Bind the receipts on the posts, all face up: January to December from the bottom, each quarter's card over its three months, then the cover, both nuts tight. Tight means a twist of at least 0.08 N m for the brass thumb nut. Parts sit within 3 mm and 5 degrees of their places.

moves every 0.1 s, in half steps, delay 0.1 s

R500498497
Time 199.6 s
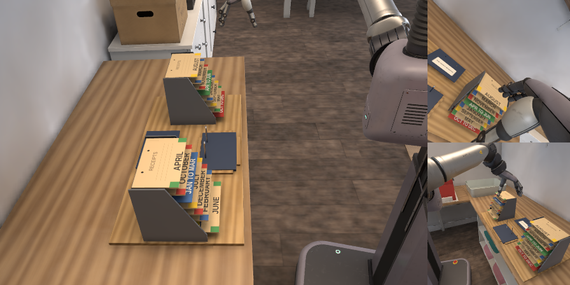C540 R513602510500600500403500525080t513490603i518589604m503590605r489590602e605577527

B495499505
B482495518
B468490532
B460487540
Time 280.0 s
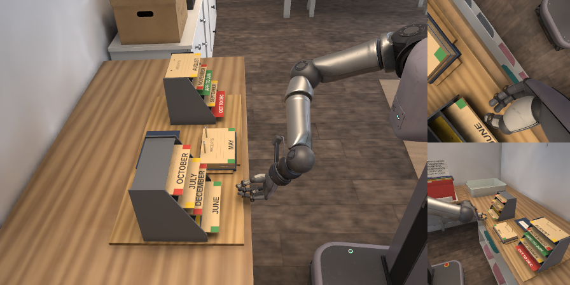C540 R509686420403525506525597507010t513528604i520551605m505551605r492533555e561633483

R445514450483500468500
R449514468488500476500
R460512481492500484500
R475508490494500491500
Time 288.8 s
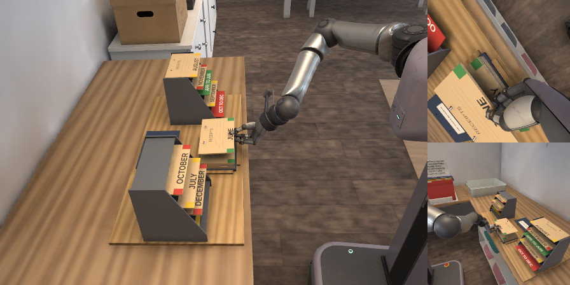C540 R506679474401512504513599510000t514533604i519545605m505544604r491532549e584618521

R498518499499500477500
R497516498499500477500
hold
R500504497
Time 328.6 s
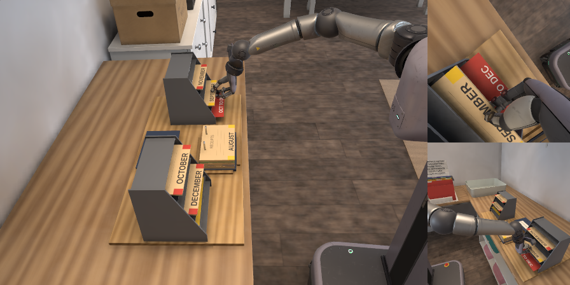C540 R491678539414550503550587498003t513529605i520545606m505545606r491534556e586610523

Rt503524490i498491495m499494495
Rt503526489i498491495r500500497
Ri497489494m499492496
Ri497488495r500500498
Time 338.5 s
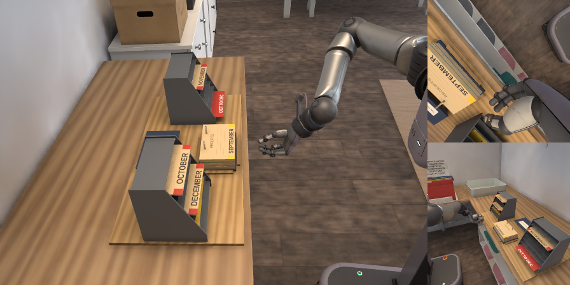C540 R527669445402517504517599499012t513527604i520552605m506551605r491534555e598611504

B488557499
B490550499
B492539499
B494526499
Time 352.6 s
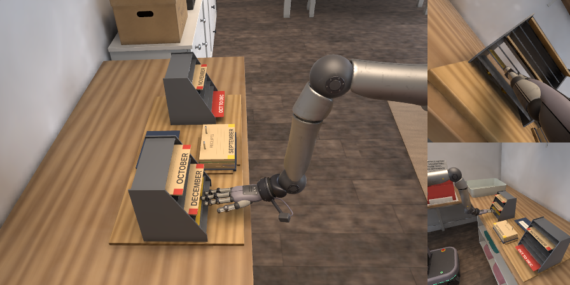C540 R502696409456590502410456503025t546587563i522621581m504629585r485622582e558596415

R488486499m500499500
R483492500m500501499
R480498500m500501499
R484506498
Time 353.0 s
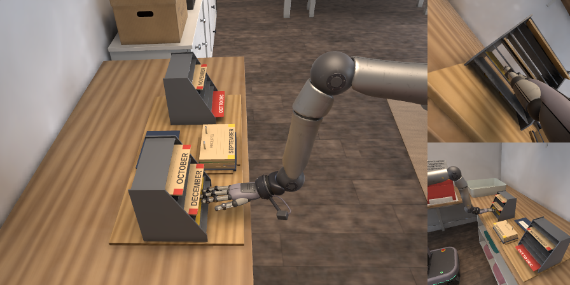C540 R500694409457590502410456503025t546587563i522621581m504629586r485622582e559594415

R493514500
R498514499
R501510498
R507504497
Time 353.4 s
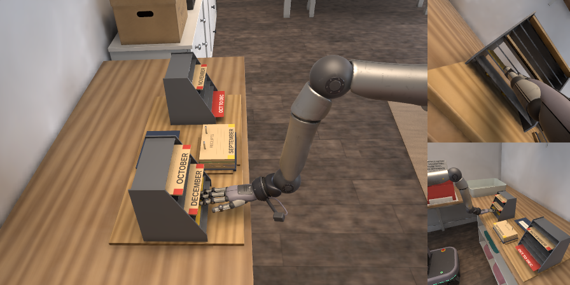C540 R498696409457590502410457503025t546587563i522621581m504629585r485622582e558596415

R514502498
R521502498
R521500498
R517500497
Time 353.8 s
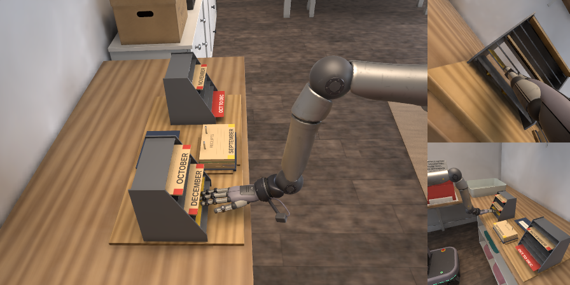C540 R500697409456590502410456503026t546587563i522621581m504630584r485622581e558597415

R508498499m500498502
R504490498
R503482500m500498503
R504482498
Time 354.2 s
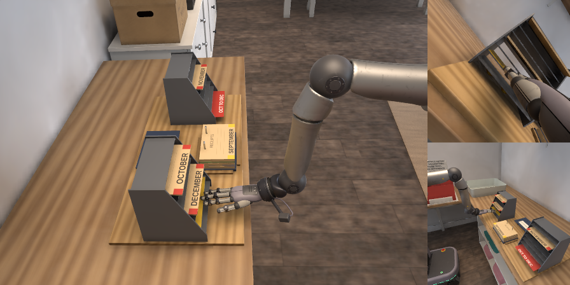C540 R501697408456590502410456503025t546587563i522621581m504629585r485622582e558596415

R503486500m500499501
R497494498m500500499
R490498500
R488506499
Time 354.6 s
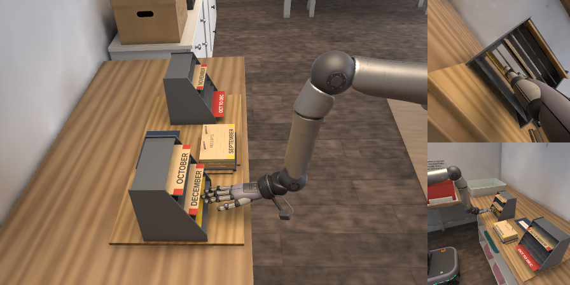C540 R502694408457590502410457503024t546587563i522621581m504628587r485622582e559594415

R493512500
R498514499
R501512498
R504506498
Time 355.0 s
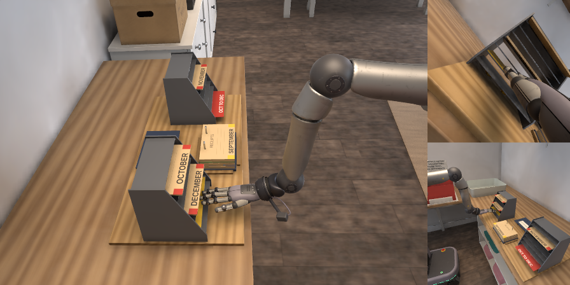C540 R500696409457590502410457503025t546587563i522621581m504629585r485622582e558596415

R507502497
R508500499m500500501
R508500499
Rm500498502
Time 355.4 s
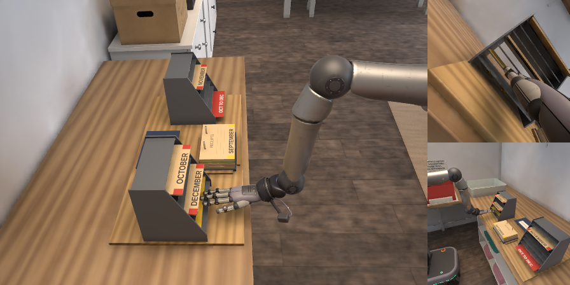C540 R501697408456590502410456503026t546587563i522621581m504630584r485622581e558596415

R506498499m500499501
R504490498m500498502
R507482497m500498503
R522480496m500497503
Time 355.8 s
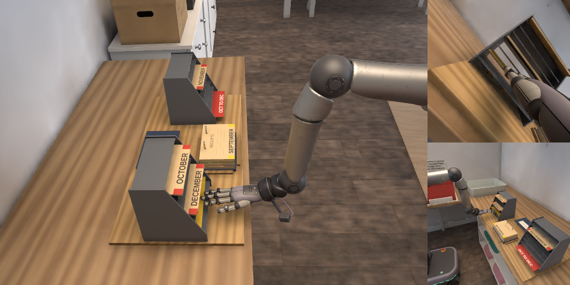C540 R502696409456590502410456503025t546587563i522621581m504630585r485622582e558596415

R544486497m500499501
R572492495m500501499
R591492494
R601476494
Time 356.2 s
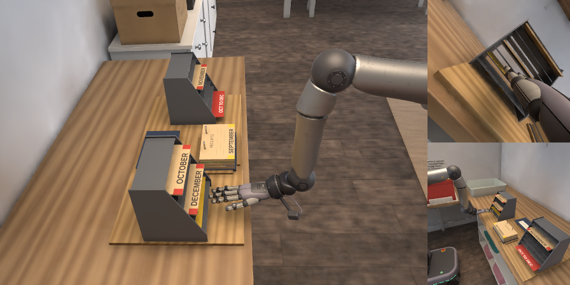C540 R509694408456590502410456503025t546587563i522621581m504629586r485622582e559593416

R596460493
R568460495
R540474496
hold
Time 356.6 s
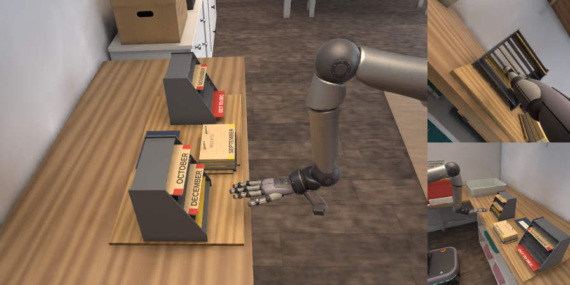C540 R522690408456590502410456504025t546587563i522621581m504629586r485622582e560588416

hold
hold
hold
Rt503499500i500498502m500499500
Rt516484509i499492509m500494505r500493506
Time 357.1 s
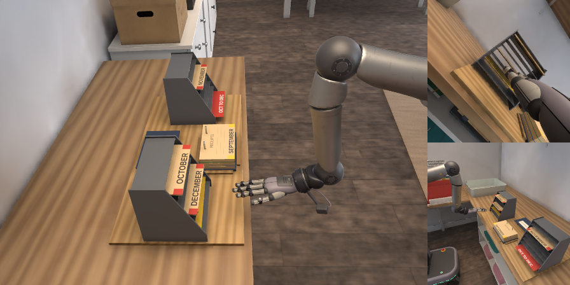C540 R523689408456590502410456503025t546587563i522621581m504629586r485622582e560587416

Rt518460525i499481516m501482513r502461520
Rt500437537i498474519m502474517r505424505
Rt463424533i499481512m501469513r506425471
Rt451440518i499486507r504454457
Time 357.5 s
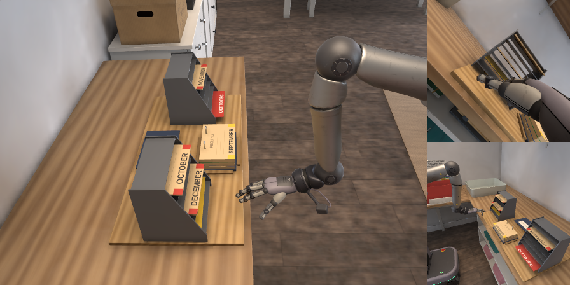C540 R523689408457590502410456503051t561539594i521599600m505607601r489561597e560587416

Rt465466504m500488502
Rt485483497
Rt493492497r500500495
R501498498495500504500t494508500i500493500m500491500
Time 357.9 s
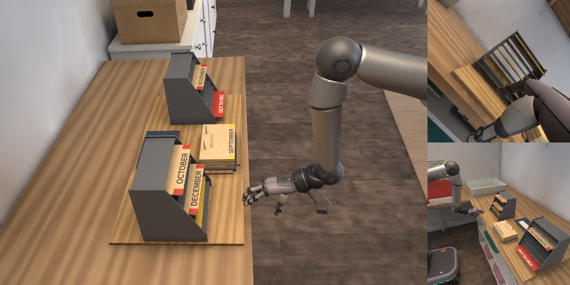C540 R523689408457590502410457503080t518492604i520586605m505590605r492533558e560587416

R501496498487500508500t496516501i500489500m500488500
R503494500472502515500t498515501m500488500
R503490502460502521500t499512500i500491499m500488500
R506488502443506528500t500511500i500489500m500488500
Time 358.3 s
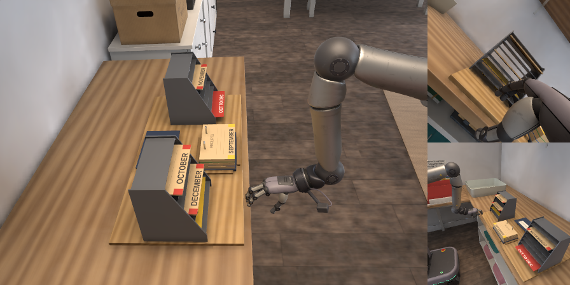C540 R523688407453588494412453508057t513506605i520575605m505577605r492534556e560588419

R506486502428510535500t500511500i500488500m500488500
R509486501418514539500t500510500i500488500m500488500
R507484500412518540500t500510500i500488500m500488500
R508486499409522538500t500510500i500489500m500488500
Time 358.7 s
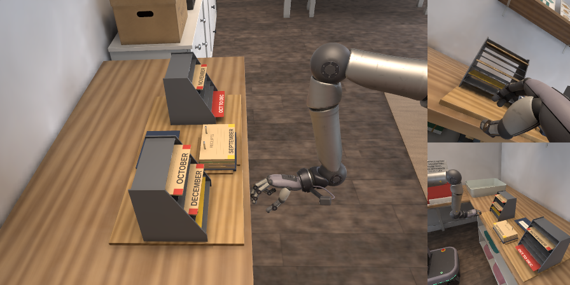C540 R524686407437570466422446532030t512518605i520560605m505561605r492534556e562596430

R507486497408526535500t501504499i500497499m500497499
R506488499408530532500t500501500i500497500m500497500
R504490498407534527500t500503499i500498500m500498499
R500492497408534522500t501512497i499493499m500493498r500500498
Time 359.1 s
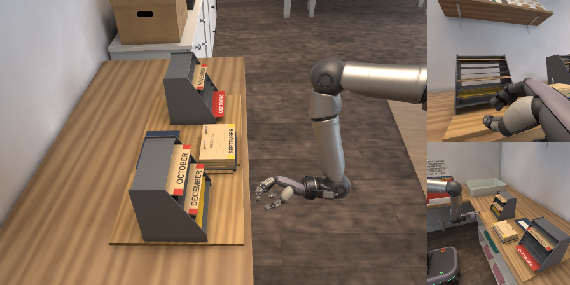C540 R524682406421535450439459567017t513524604i520553605m505554605r492534556e565610440

R498492496407536517500t500501500i500499500m500499500r500501500
R492494497405534513500t501507498i500496499m500497499r500500499
R490496497404534507500t499496501i501502500m500501501r500500501
R483498500404532503500t500503500i500498500m500499500r500499500
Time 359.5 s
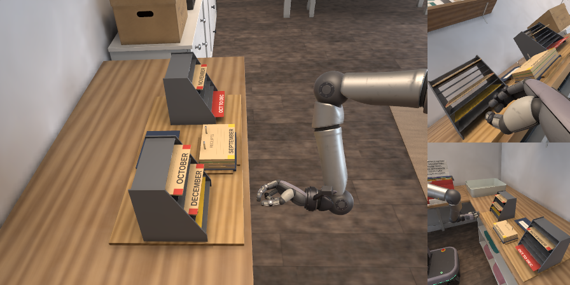C540 R523680406410503456456496590005t513531603i520549605m505550604r492534555e569621444

R480498500404530500500t499496502i500502501m500501501r500500501
R476500502402528496500
R474502501401524493500
R472504505401522490500i500501500
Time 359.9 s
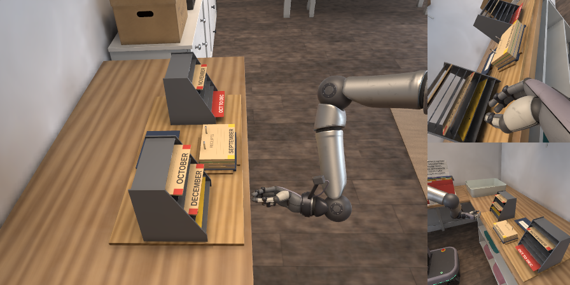C540 R519680407404485476472545585009t512528605i520550605m505551605r492534556e573626447

R469504505402518489500t500499500
R469504505402516486500
R468502507403512484500
R471502506408508483500
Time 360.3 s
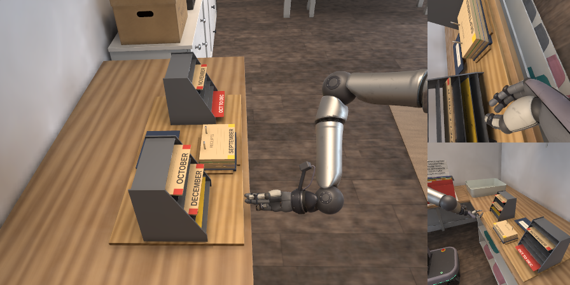C540 R514681408401484494484584552011t512527605i520551605m505551605r492534556e577626452

R474500506419506486500
R479500505435504488500
R483500503450502491500
R489500502467500494500
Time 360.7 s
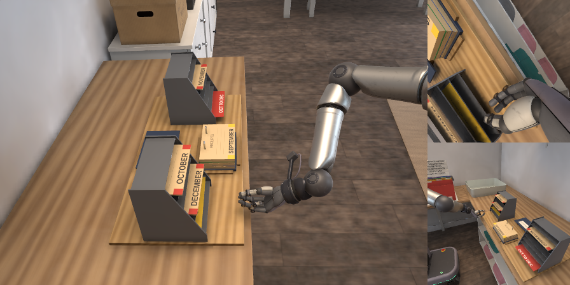C540 R510681410400492503493599511011t512527605i520551605m505551605r492534556e582624459

hold
hold
hold
hold
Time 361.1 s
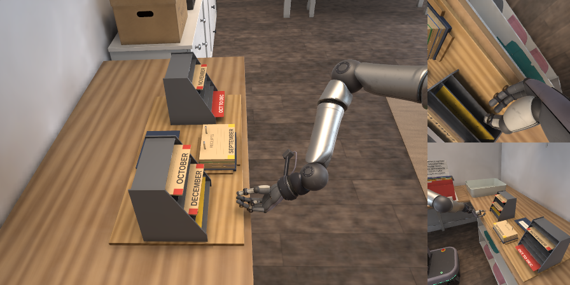C540 R509682410400495504495600501011t512527605i520551605m505551605r492534556e585623461

R494498498500500497500
R487500498499500492500
R475500497499500484500
R467502498498500479500
R457502498498500472500
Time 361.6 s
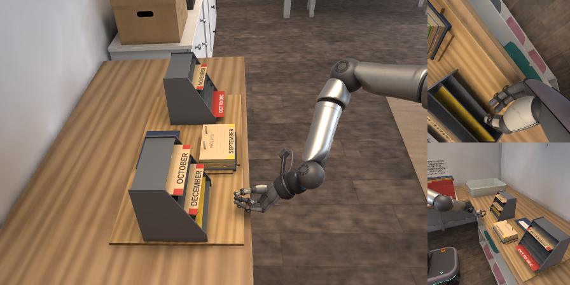C540 R507682410400500504500600500011t512527605i520551605m505551605r492534556e584622460

R447502499499500467500
R442502498499500464500
R441502497499500464500
R447500499498500469500
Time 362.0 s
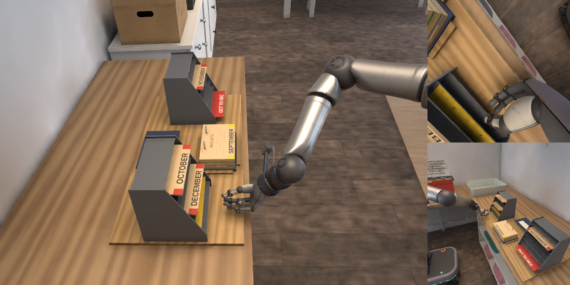C540 R499683410402517504517599500011t512527605i520551605m505551605r492534556e578617457

R454498499498500472500
R464496499498500479500
R471496499499500484500
R482498497
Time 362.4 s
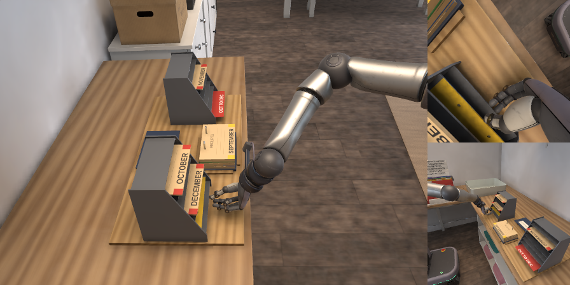C540 R491684410405532504532595499011t512527605i520551605m505551605r492534556e572612451

R491498499
hold
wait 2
Ri498498500m498497500
hold
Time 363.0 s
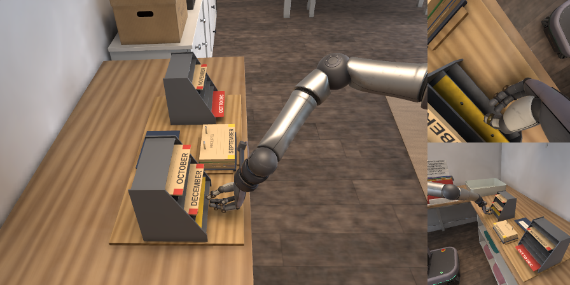C540 R490684410406534504534594499011t512527605i520551605m505551605r492534556e571612449

hold
Rm500499500
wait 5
R502500511500500497500
R501502526499500494500
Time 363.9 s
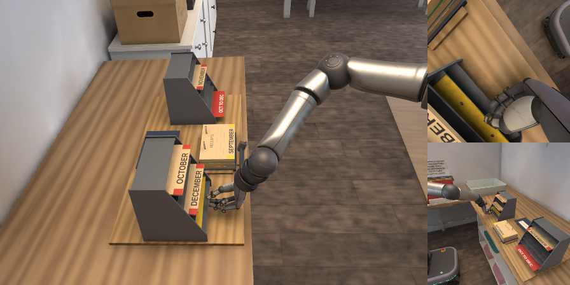C540 R490684410406534504534594499009t512527605i518549605m503548605r492534556e571612449

R501502543499500492500
R498502550500500490500
R496502546
R497502535499500494500
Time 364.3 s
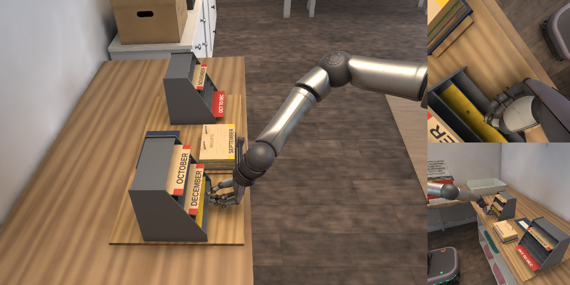C540 R490685416407538504538593498009t512527605i518549605m503548605r492534556e572611451

R499500519
hold
hold
hold
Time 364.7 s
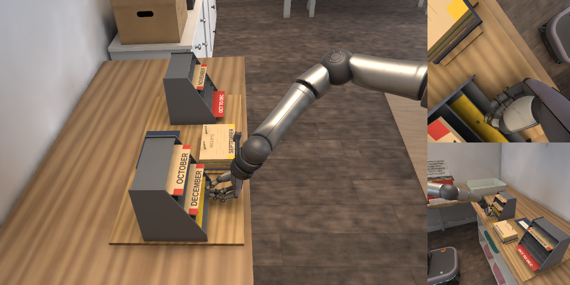C540 R489685420408540503540592498009t512527605i518549605m503548605r492534556e573611452

hold
R494498498503500500500
R486498499
R478500499
R477500498
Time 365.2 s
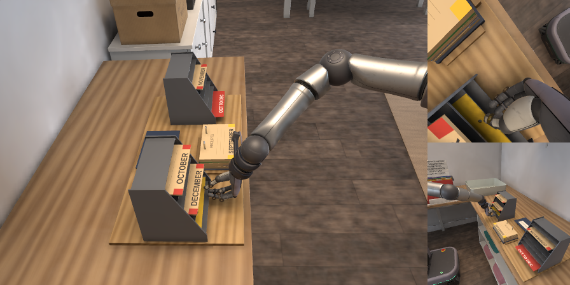C540 R488685421408540504540592498009t512527605i518549605m503548605r492534556e573611452

R478500499
R481498499
R486498499
R488500499m500501501
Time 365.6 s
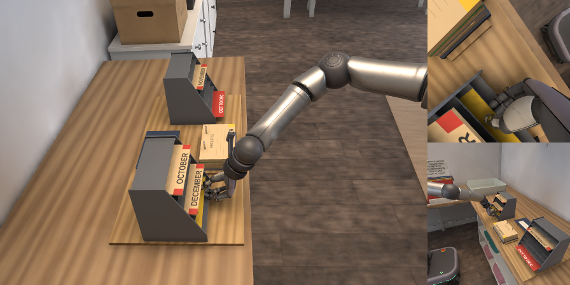C540 R484685421409540504540592499008t512527605i518549605m503547605r492534556e571611449

Rm500502501
Rm500503501
Rm500505502
Rm500506502
Rm500506502
Rm500506501
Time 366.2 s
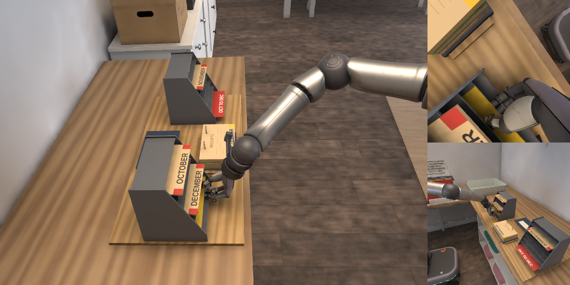C540 R483685421409540504540592499008t512527605i518549605m504547605r492534556e570612448

Rt501505500m500506501
Rm499506501
Rm499506502
hold
Rt500504499
Rt500505498m499504502
